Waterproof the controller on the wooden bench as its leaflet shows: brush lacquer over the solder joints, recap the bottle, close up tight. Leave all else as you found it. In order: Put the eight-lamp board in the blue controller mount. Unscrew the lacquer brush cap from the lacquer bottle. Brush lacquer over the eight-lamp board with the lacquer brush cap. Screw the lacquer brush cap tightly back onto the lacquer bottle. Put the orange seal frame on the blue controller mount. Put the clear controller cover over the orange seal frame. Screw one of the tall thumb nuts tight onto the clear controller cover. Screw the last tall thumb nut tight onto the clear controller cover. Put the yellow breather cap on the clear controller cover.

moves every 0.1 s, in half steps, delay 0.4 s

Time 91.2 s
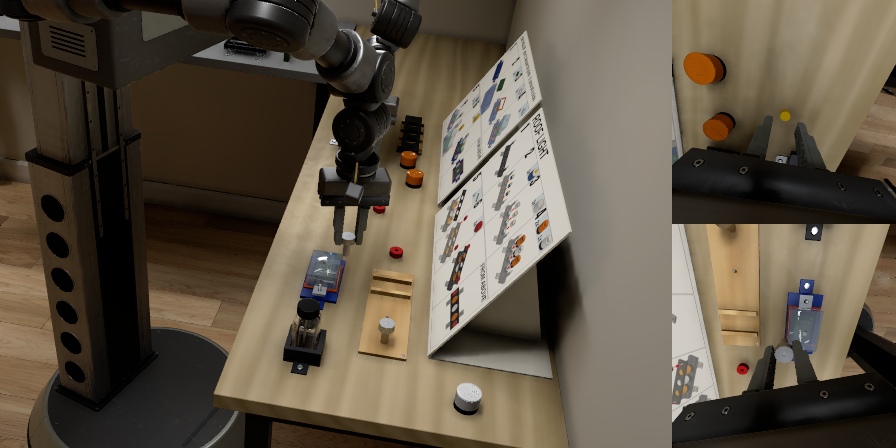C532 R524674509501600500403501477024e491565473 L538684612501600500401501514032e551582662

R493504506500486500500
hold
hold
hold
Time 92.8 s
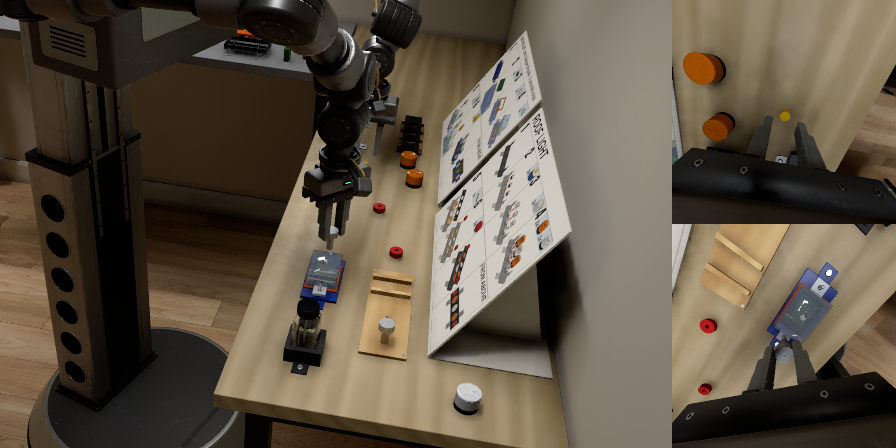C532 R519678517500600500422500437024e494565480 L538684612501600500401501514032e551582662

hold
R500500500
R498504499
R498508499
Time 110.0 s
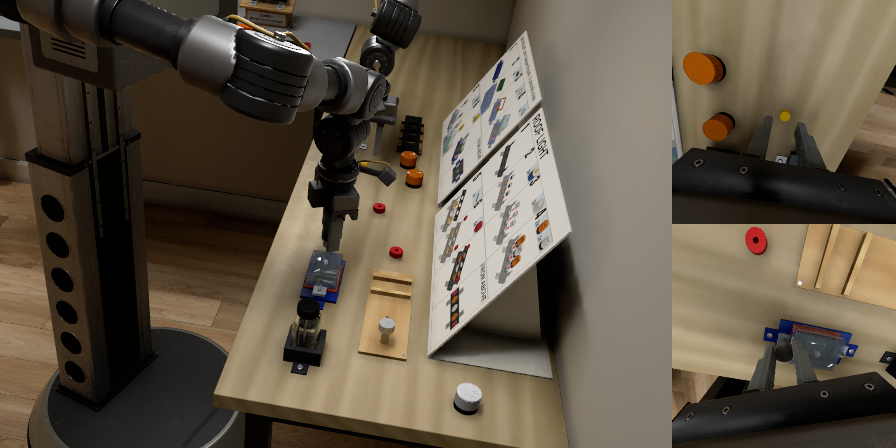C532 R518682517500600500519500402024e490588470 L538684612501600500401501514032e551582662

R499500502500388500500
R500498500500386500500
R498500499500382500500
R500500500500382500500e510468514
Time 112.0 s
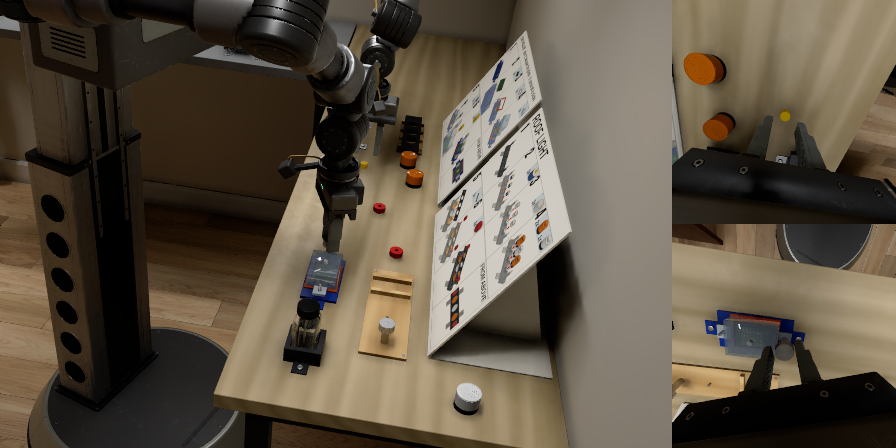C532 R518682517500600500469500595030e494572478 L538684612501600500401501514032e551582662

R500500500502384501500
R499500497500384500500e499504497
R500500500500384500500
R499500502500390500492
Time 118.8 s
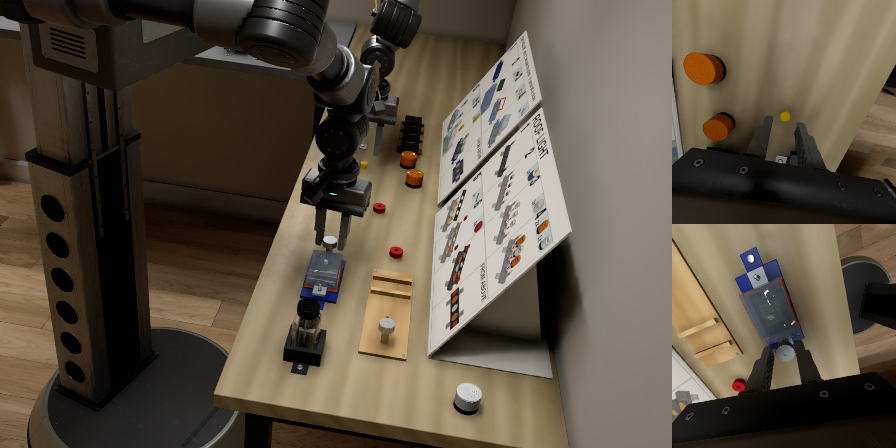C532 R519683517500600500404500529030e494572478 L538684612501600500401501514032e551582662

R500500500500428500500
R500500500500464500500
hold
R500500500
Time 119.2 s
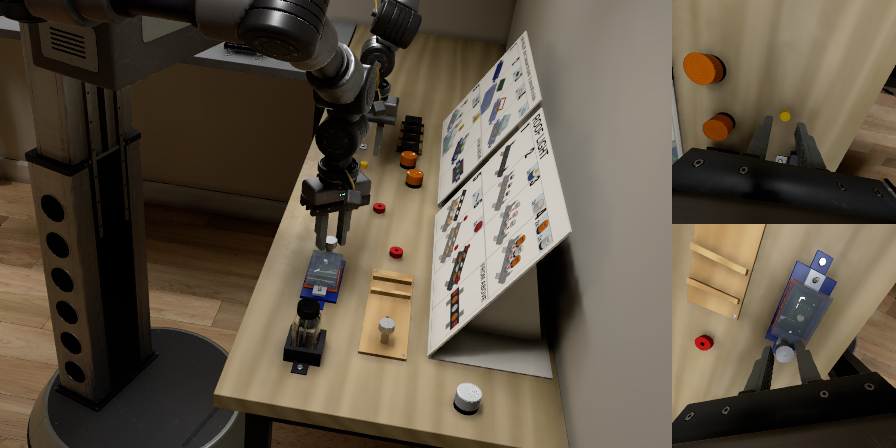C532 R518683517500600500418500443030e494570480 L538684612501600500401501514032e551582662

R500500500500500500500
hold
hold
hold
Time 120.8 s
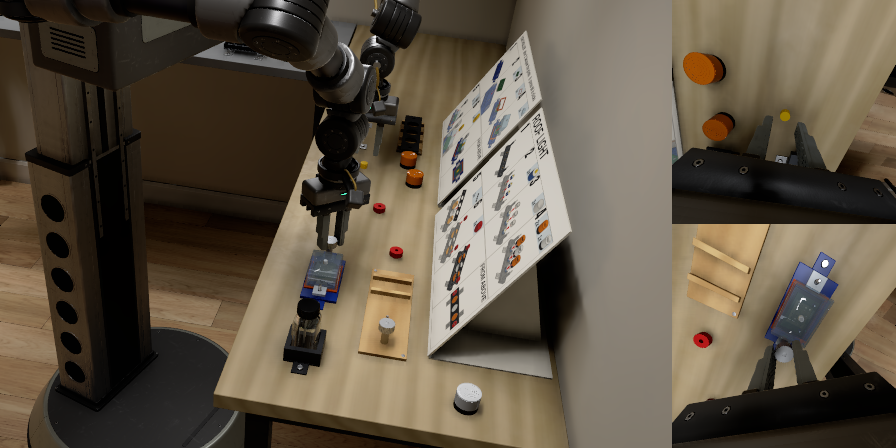C532 R518683517500600500410500457024e494570480 L538684612501600500401501514032e551582662

R502502501501618498500
R504502501501618498500
R504502501501618498500
R504502500501616498500
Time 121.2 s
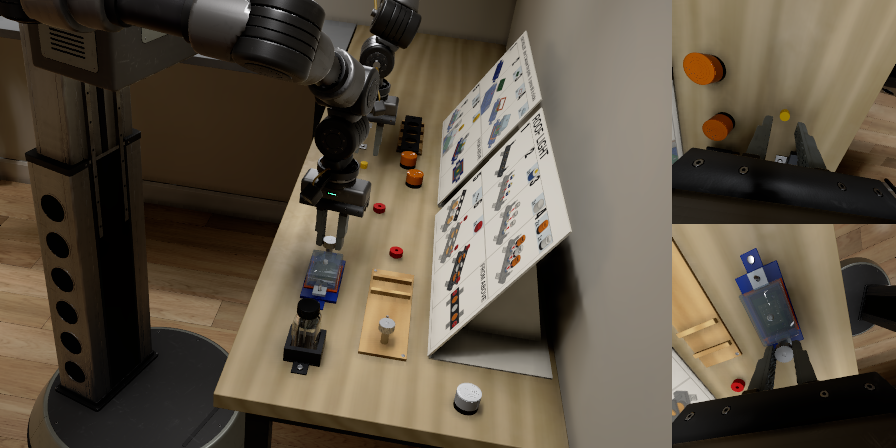C532 R518683517500600500407500538024e493576476 L538684612501600500401501514032e551582662

R504502500501618498500e492526488
R504502500500616500500
R504502500500618500500
R505502498498618499500e498514499
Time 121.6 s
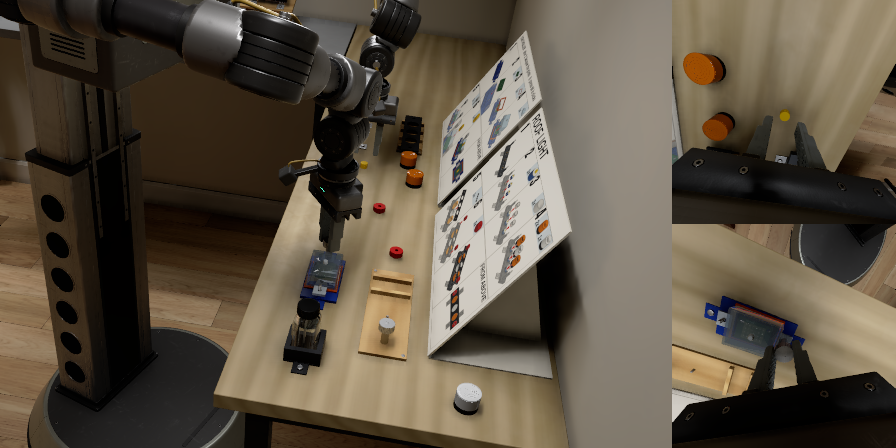C532 R518683517500600500456500590024e491582472 L538684612501600500401501514032e551582662

R505502498498618499500e501504503
R505502498498618499500e500496500
R503502497498616499500e500498500
R503502497498620499500e498506499
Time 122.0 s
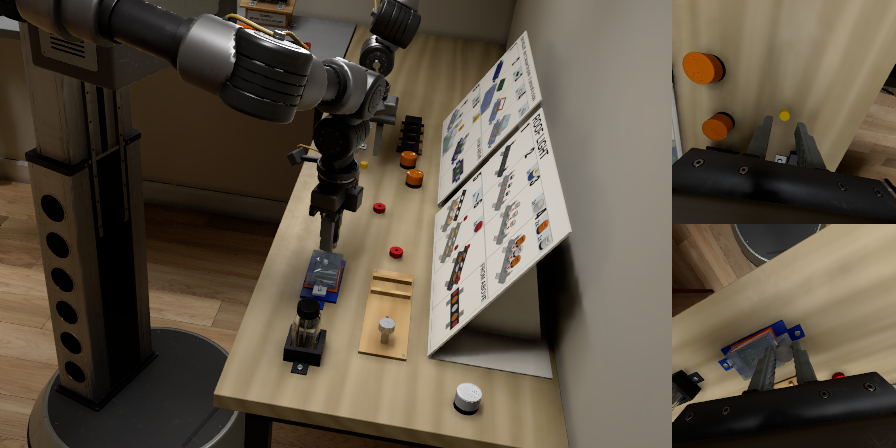C532 R518683518500600500546500589024e490588471 L538684612501600500401501514032e551582662

R503502497500618500500e500502500
R501502496500618500500e500500500
R501502496499616502500e500496500
R501502496499618502500
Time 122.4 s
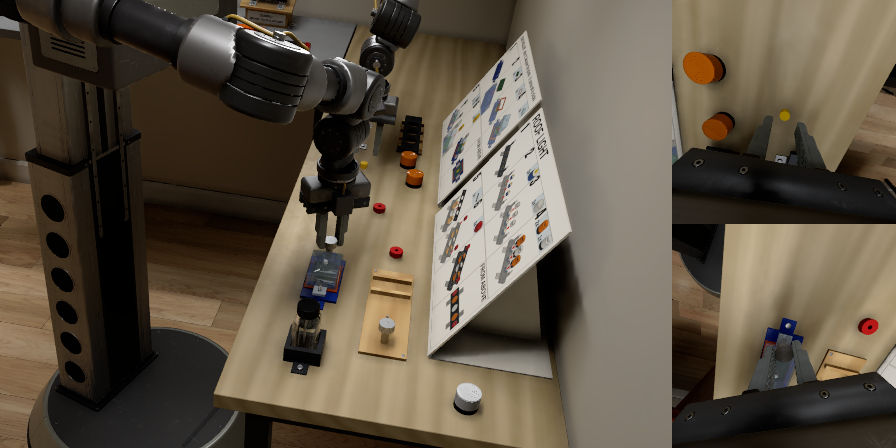C532 R518683518500600501597500526024e490588470 L538684612501600500401501514032e551582662

R501502496499618502500e501500503
R501502496500618500500
R501502498500614500500e497508497
R501502498500600500500e499498497
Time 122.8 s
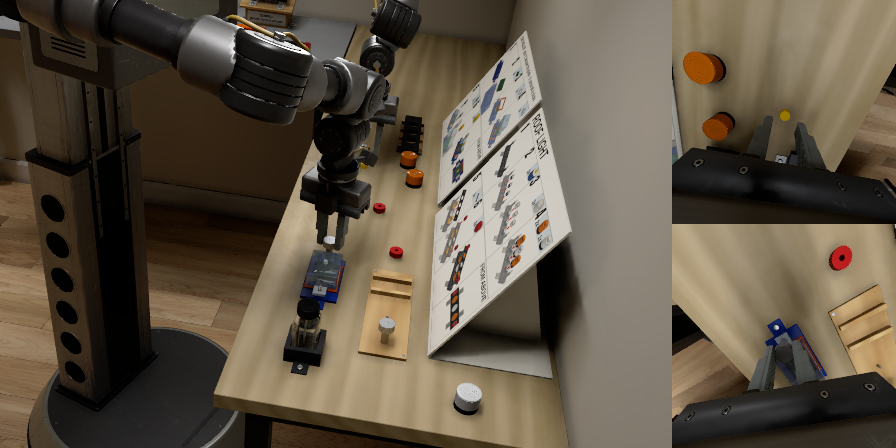C532 R518683518500600500584500446024e490588470 L538684612501600500401501514032e551582662

R501502498500578500500
R499502497500546500500
hold
R498502499500508500500
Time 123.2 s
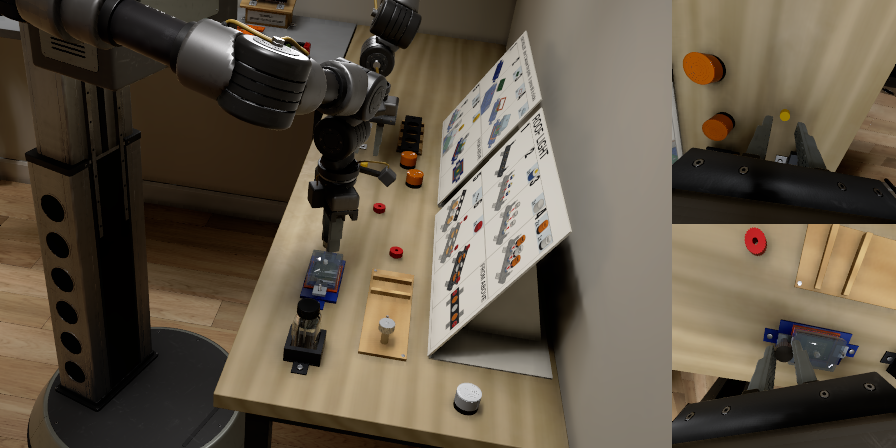C532 R519683517500600500519500402023e489590470 L538684612501600500401501514032e551582662

hold
hold
R500500500499504502513
hold
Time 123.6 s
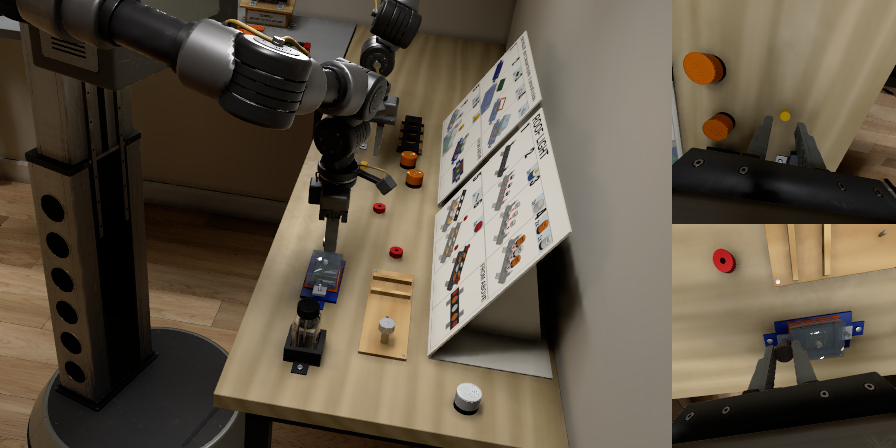C532 R519683517500600500493500400023e489590470 L538684612501600500401501514032e551582662

hold
R498496499500500500500
R499478497500494500500e500476494
R504464491500482500500
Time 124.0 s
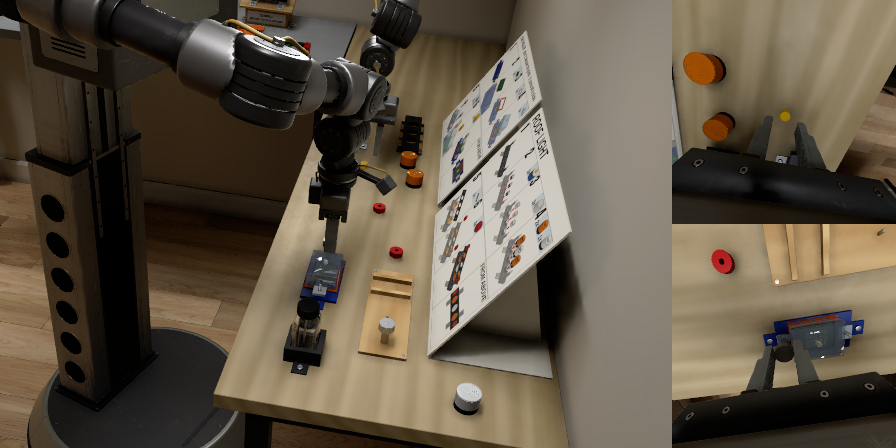C532 R519683517500600500492500400033e490590470 L538684612501600500401501514032e551582662

R513464471500452500500
R521476450500422500500
R529488434500404500500
R532496427500396500500e489462479
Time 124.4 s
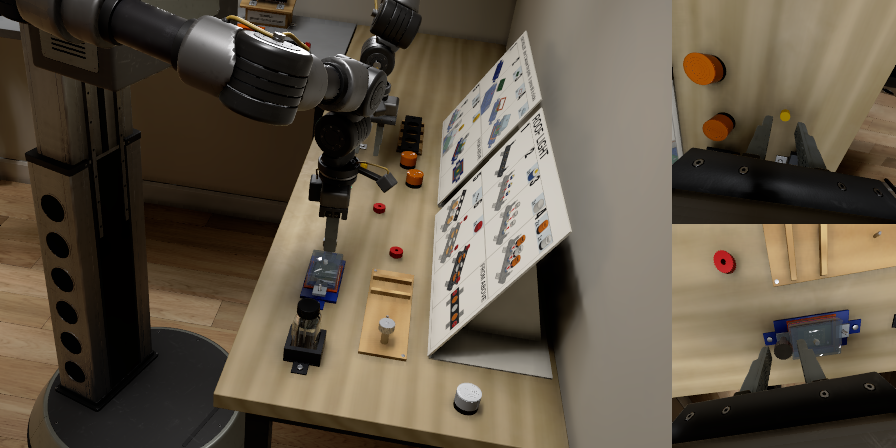C532 R519680517500600500495500400036e490588470 L538684612501600500401501514032e551582662

R532498427502394501500e494460483
R532498427500392500500
R532500427500392500500
R531502429500394500500
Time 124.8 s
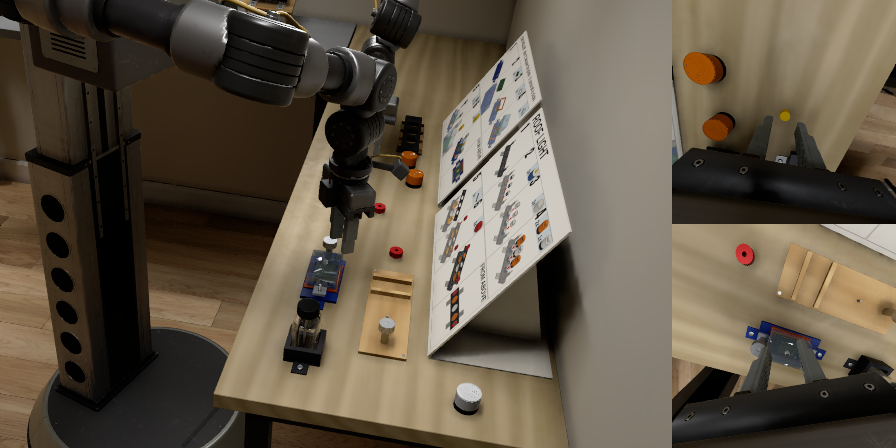C532 R523676506500600500548500412036e488581466 L538684612501600500401501514032e551582662

R534502427501394498500
R531504429501394498500e496500494
R532502427499394497500e495514490
R531502430498398499500e500522496
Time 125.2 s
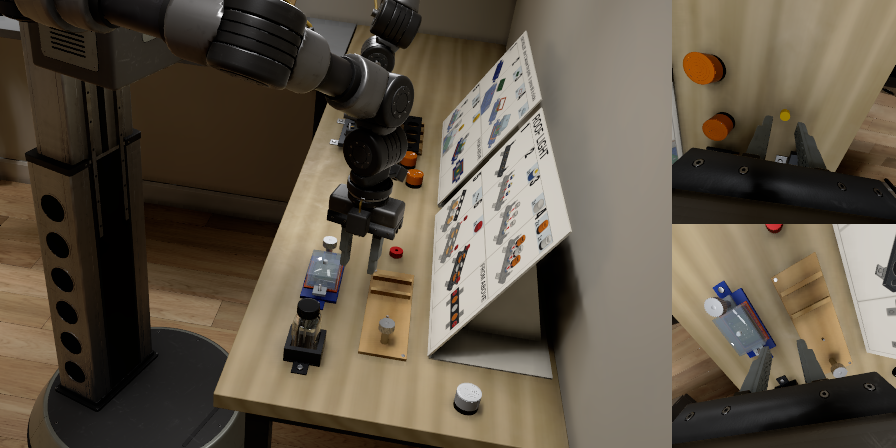C532 R530676491499600500596501471036e487574463 L538684612501600500401501514032e551582662

R528504438498408499500e504522501
R521508450500422500500e501528503
R517502466501446498500
R509506478500466500500
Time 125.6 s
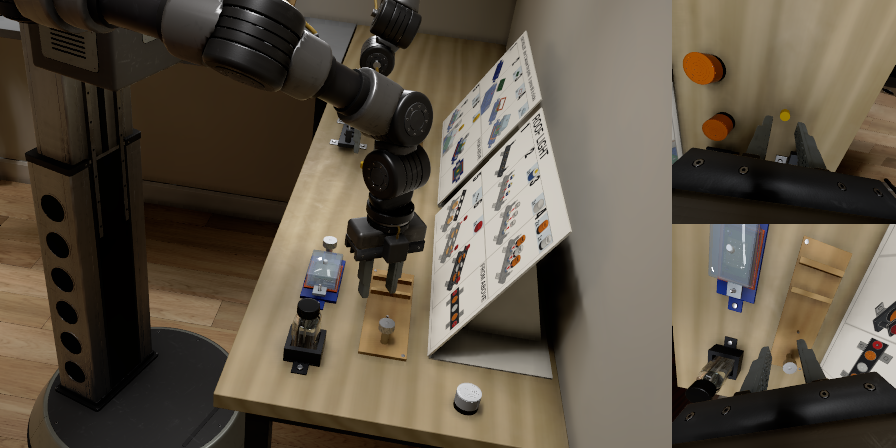C532 R537676476500600500590500544036e486574462 L538684612501600500401501514032e551582662

R504504489498482499500
hold
hold
hold
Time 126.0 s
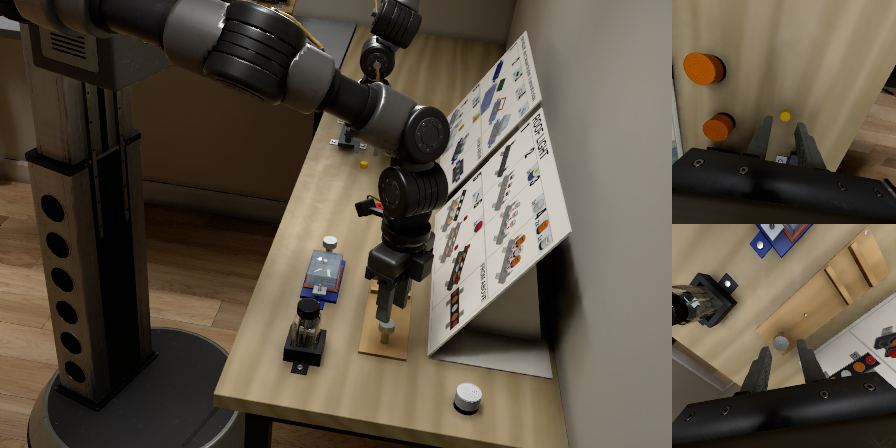C532 R542677467500600501558500581036e487578462 L538684612501600500401501514032e551582662

hold
hold
hold
R492516503
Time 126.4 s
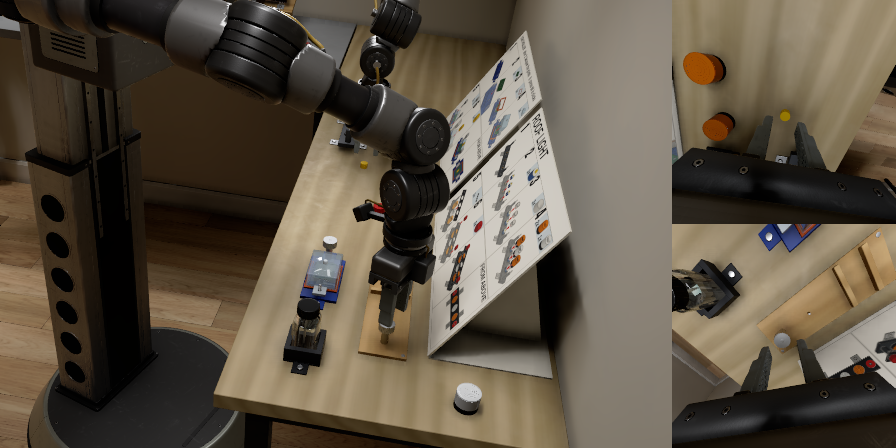C532 R542678466500600500554500584036e487578463 L538684612501600500401501514032e551582662

R487532506
R490536505
R498528499
R500516500
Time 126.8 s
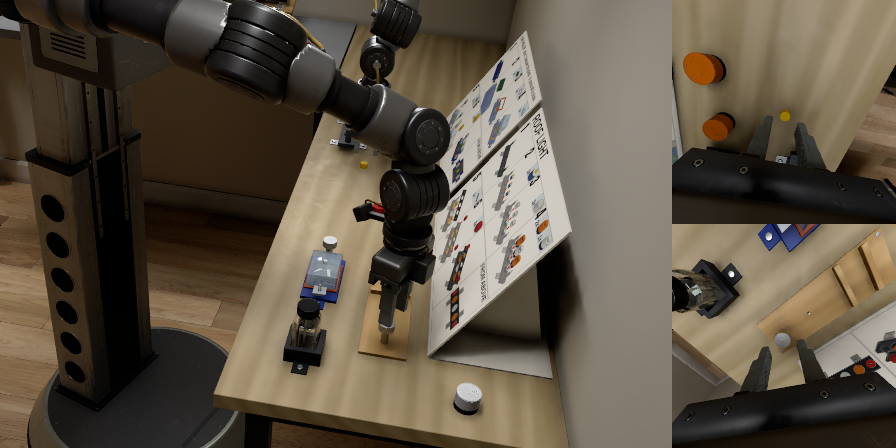C532 R542678466500600500554500584036e487578463 L538684612501600500401501514032e551582662

hold
hold
hold
R500500500500500500485
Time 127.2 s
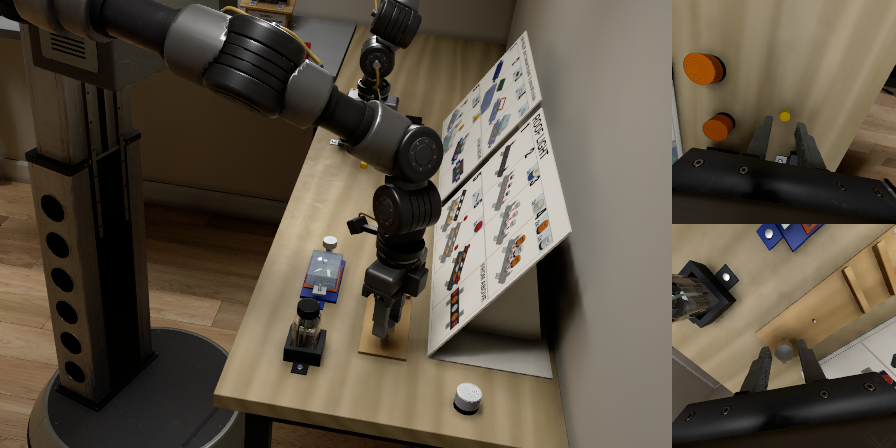C532 R540685467500600500554500584036e487582463 L538684612501600500401501514032e551582662

hold
hold
hold
hold
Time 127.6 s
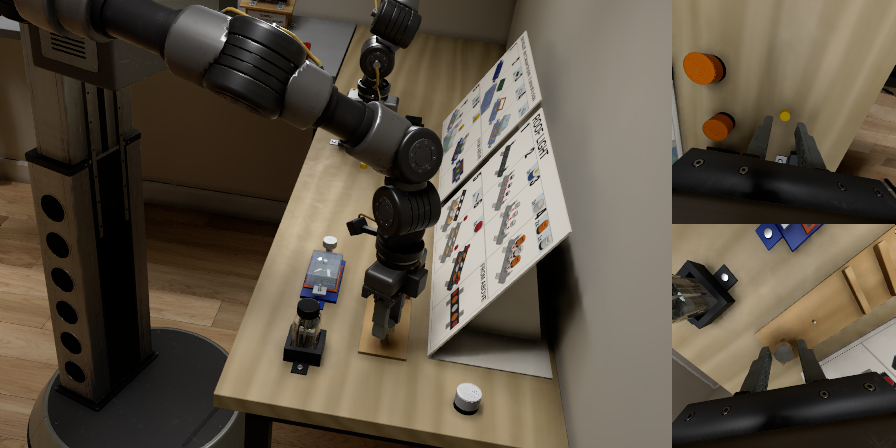C532 R540685467500600500554500584036e487583463 L538684612501600500401501514032e551582662

hold
R498480499500494500500
R497462501500482500500
R491454507500452500500e490466481
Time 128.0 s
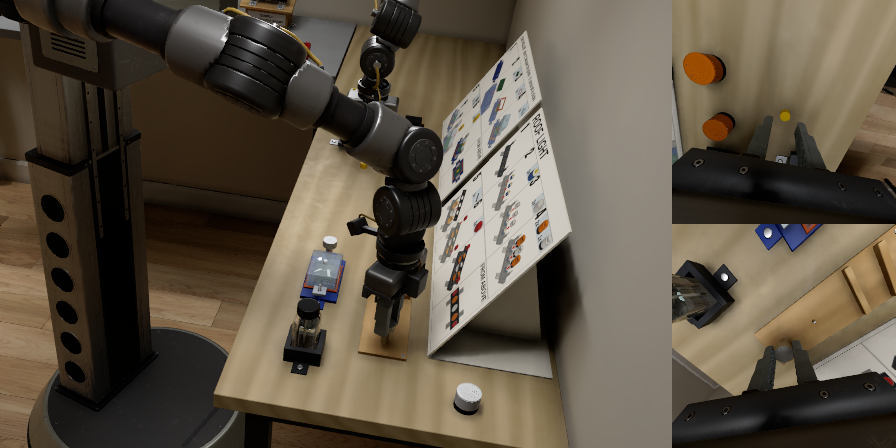C532 R540685467500600500554500584024e487583463 L538684612501600500401501514032e551582662

R482460519502422501500e491466479
R474468529502404501500e488464481
R468478535500396500500e488464481
R462488539500394500500e489474485
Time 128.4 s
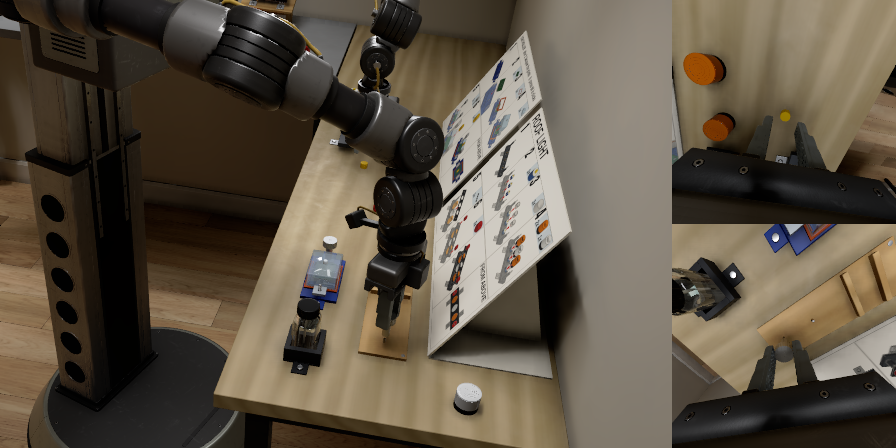C532 R540680467500600500546500589024e486579462 L538684612501600500401501514032e551582662

R462490539500396500500e489480485
R460496543500396500500
R461498541500394500500
R463500541499394502500e501486503
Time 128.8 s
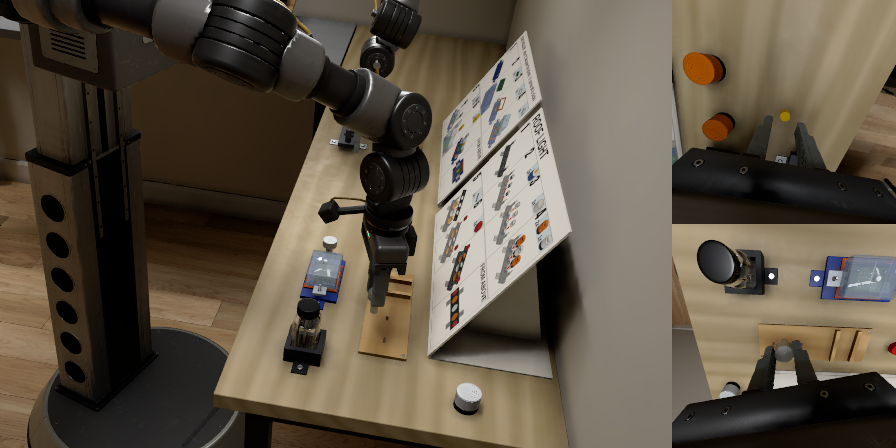C532 R534674473500600500478500598024e484572458 L538684612501600500401501514032e551582662

R461500541501394503500e501492503
R461502541502394501500e502490505
R462502537500400500500e501498503
R467502537500410500500e500500500
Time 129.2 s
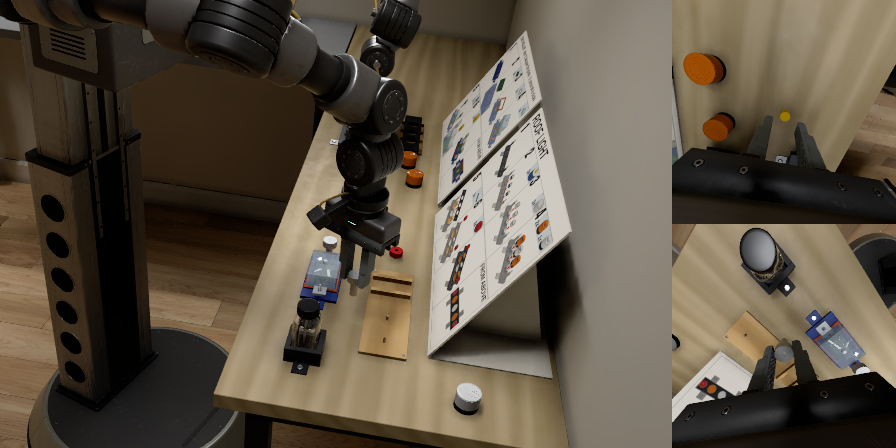C532 R526673481501600500417501556024e483567457 L538684612501600500401501514032e551582662

R472504530502426501500e502494505
R482504519500446500500e506494511
R489504511500466500500
R495504507499484502500
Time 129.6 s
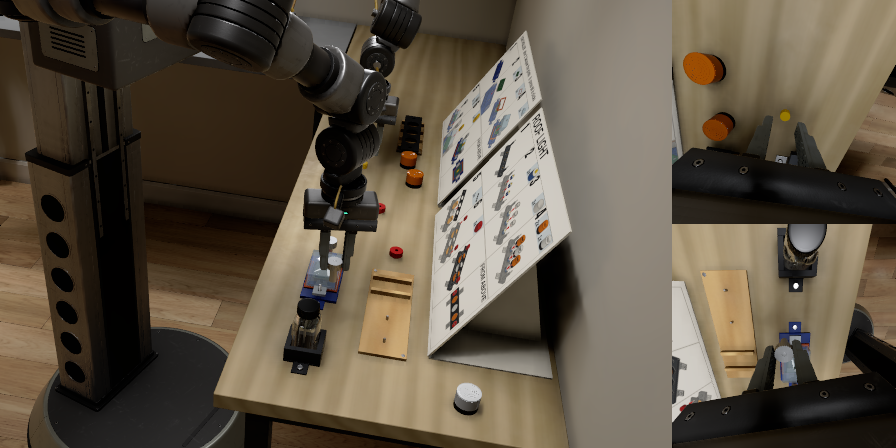C532 R518674490500600500401500485024e483566457 L538684612501600500401501514032e551582662

hold
R500500500
hold
hold
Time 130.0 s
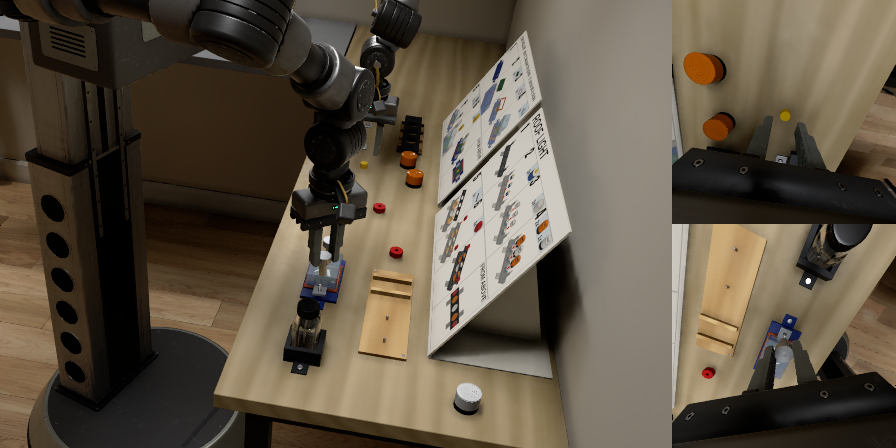C532 R515675493500600500412500452024e483565458 L538684612501600500401501514032e551582662

hold
hold
hold
R500508500
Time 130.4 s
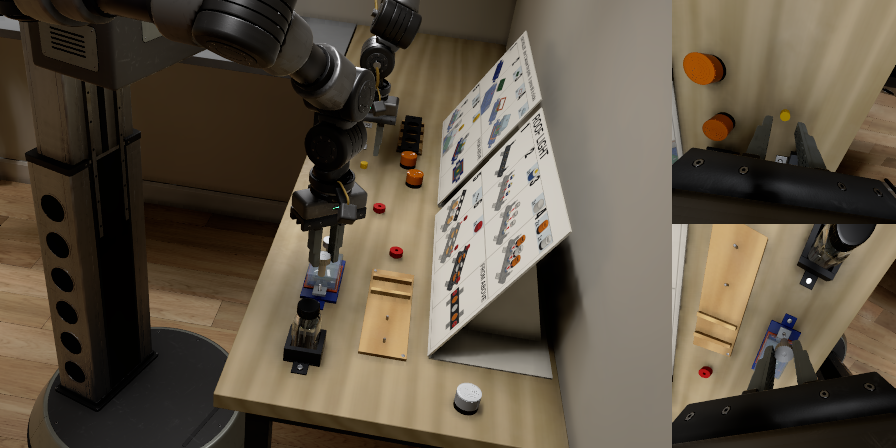C532 R515675494500600500413500451024e484565459 L538684612501600500401501514032e551582662

R500518500
R500520500
R500516500501500498500
R500510500
